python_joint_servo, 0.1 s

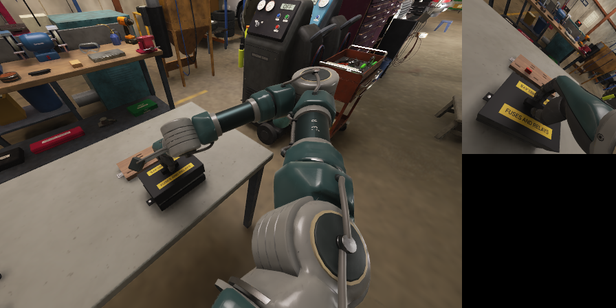R joints 112 75 -119 133 -133 68 -101, 471 -248 110, 8 -1 -100, 98 -19 8, 8, tips 16 33 124, 24 56 126, 8 56 125, -11 43 56, -22 42 51. Torso joints 660. Base. Camera 98 -71 542, 39 -57 -72, -82 -57 0
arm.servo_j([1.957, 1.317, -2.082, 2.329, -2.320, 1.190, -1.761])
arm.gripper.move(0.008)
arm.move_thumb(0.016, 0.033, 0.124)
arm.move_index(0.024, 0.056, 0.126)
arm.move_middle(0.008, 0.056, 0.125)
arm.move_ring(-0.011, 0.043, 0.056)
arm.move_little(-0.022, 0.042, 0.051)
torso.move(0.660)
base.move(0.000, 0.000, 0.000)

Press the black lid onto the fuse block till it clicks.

arm.servo_j([1.937, 1.322, -2.086, 2.313, -2.327, 1.150, -1.765])
arm.gripper.move(0.000)
arm.move_thumb(0.020, 0.059, 0.114)
arm.move_index(0.021, 0.043, 0.120)
arm.move_middle(0.006, 0.045, 0.119)
arm.move_ring(-0.011, 0.043, 0.055)
